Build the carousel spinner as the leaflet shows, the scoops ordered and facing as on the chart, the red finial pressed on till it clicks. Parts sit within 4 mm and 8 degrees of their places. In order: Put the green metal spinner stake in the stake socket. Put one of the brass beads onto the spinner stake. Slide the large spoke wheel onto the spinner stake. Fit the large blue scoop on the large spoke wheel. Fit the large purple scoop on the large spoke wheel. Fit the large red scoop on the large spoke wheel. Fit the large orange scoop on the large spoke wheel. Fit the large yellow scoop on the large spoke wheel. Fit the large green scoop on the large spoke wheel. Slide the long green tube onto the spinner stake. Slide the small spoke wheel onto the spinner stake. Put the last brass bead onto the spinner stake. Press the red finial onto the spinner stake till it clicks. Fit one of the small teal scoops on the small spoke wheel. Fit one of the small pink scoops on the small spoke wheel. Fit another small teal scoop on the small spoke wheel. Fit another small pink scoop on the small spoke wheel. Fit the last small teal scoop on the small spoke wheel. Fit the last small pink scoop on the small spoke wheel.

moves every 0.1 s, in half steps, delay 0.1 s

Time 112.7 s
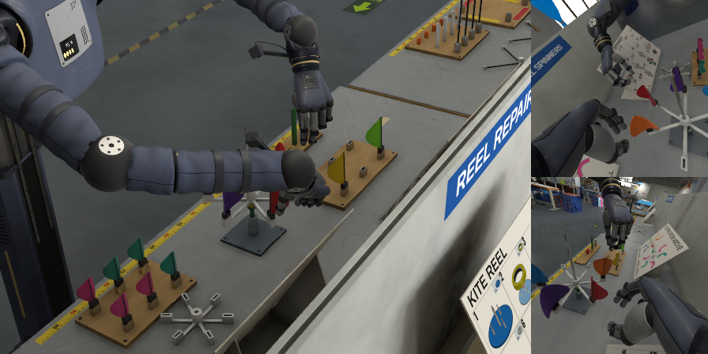C534 R500736573466590526562500579033t515523624i524570625m506570625r490540566l479539559e428677524 L511727625498600496477504597016t515469624i523438626m506437625r490460566l479461559e469671717

L539528548502464500500
L535530546502466500500
L535534546502466500500
L535536546502464500500
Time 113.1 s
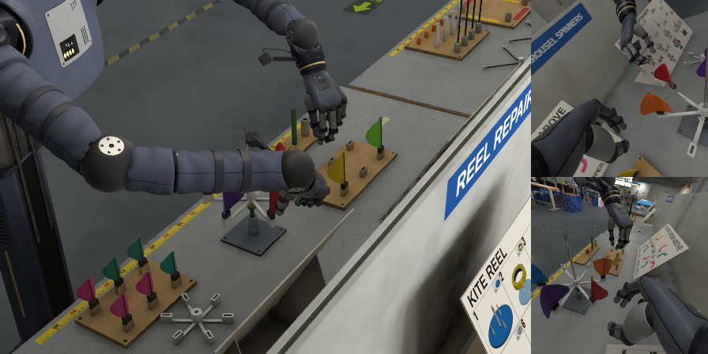C534 R500736573466590526562500579033t515523624i524570625m506570625r490540566l479539559e428677524 L520734635499600497452502588016t515469624i523437626m506437626r490460566l479461559e466671722

L534538544502466500500
L532538542504466500500
L532542542504464500500
L530544538502464498500
